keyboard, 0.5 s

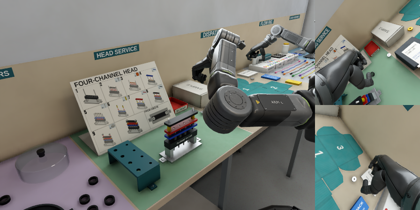R 641 409 1499, -1 100 0, -91 -1 42, 25, tips 16 19 107, 17 75 108, 6 43 74, -10 40 66, -21 39 59. L 185 336 882, 0 100 0, 51 0 -86, 16, tips 17 -25 106, 17 -69 107, 6 -43 74, -10 -41 66, -22 -39 60. Base. Camera 1390, -2 43 90, 100 4 0

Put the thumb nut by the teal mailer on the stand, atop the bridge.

R> a1 r1 s2 L> a1 s1 B 2 -10 0.0
